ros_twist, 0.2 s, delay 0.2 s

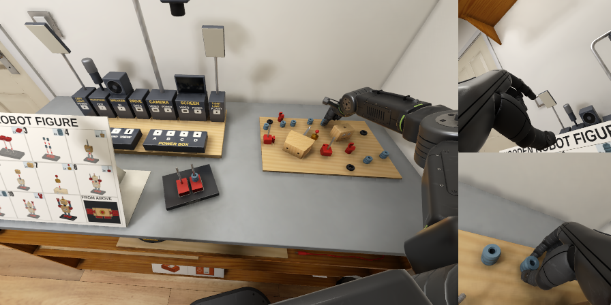R 642 -540 860, 13 16 -98, 78 -63 0, 7, tips 12 26 105, 13 54 105, 6 37 60, -8 34 53, -18 33 48. L 460 361 1176, 78 -19 -60, -62 -13 -77, 36, tips 13 -6 104, 13 -73 105, 5 -37 62, -8 -34 55, -18 -33 50. Base. Head -12 48. Camera 130 -17 1348, 65 -14 -74, -21 -98 0

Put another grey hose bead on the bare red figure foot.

right_twist: {linear: {x: -0.002, y: 0.123, z: 0.158}, angular: {x: 0.00, y: 0.00, z: 0.31}}
right_gripper: {position: 0.000}
right_thumb: {thumb_x: 0.000, thumb_y: 0.000, thumb_z: 0.000}
right_index: {index_x: 0.000, index_y: 0.000, index_z: 0.000}
right_middle: {middle_x: 0.000, middle_y: 0.000, middle_z: 0.000}
right_ring: {ring_x: 0.000, ring_y: 0.005, ring_z: -0.006}
right_little: {little_x: 0.000, little_y: 0.000, little_z: 0.000}
left_twist: {linear: {x: 0.000, y: 0.000, z: 0.000}, angular: {x: 0.00, y: 0.00, z: 0.00}}
left_gripper: {position: 0.037}
left_thumb: {thumb_x: 0.000, thumb_y: 0.000, thumb_z: 0.000}
left_index: {index_x: 0.000, index_y: 0.000, index_z: 0.000}
left_middle: {middle_x: 0.000, middle_y: 0.000, middle_z: 0.000}
left_ring: {ring_x: 0.000, ring_y: 0.000, ring_z: 0.000}
left_little: {little_x: 0.000, little_y: 0.000, little_z: 0.000}
cmd_vel: {linear: {x: 0.000, y: 0.000}, angular: {z: 0.00}}
head: {pan: 0.00, tilt: 0.00}
